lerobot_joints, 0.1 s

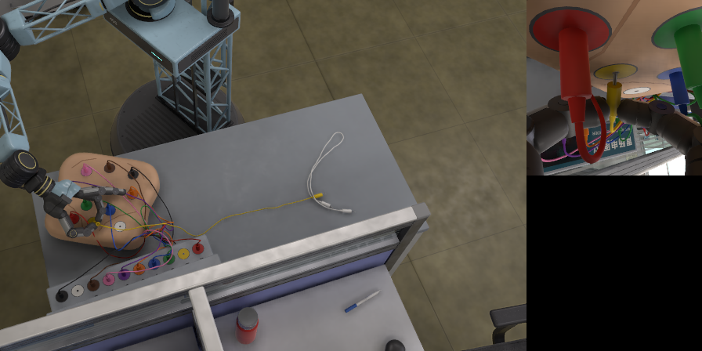R joints 30 100 88 96 -61 56 -135, 660 398 106, -26 72 -65, -96 -22 15, 5, tips 0 -16 158, 30 114 165, 0 12 160, -30 114 165. Torso joints 549. Base. Camera 952 1186 1811, -39 -28 -88, -67 74 6
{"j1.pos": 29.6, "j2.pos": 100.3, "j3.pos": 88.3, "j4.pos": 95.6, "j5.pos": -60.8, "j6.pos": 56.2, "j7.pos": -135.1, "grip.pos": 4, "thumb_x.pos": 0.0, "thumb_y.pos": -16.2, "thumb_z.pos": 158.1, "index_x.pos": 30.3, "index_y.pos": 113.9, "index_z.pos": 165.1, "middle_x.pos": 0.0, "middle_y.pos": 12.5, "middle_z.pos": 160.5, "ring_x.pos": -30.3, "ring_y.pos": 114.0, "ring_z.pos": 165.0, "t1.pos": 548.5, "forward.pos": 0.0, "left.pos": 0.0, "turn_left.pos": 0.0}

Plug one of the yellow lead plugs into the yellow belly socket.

{"j1.pos": 29.7, "j2.pos": 100.3, "j3.pos": 88.3, "j4.pos": 95.6, "j5.pos": -60.8, "j6.pos": 56.3, "j7.pos": -135.2, "grip.pos": 0, "thumb_x.pos": 0.0, "thumb_y.pos": -13.2, "thumb_z.pos": 156.7, "index_x.pos": 30.3, "index_y.pos": 114.4, "index_z.pos": 164.8, "middle_x.pos": 0.0, "middle_y.pos": 7.2, "middle_z.pos": 157.8, "ring_x.pos": -30.3, "ring_y.pos": 114.1, "ring_z.pos": 164.9, "t1.pos": 548.4, "forward.pos": 0.0, "left.pos": 0.0, "turn_left.pos": 0.0}
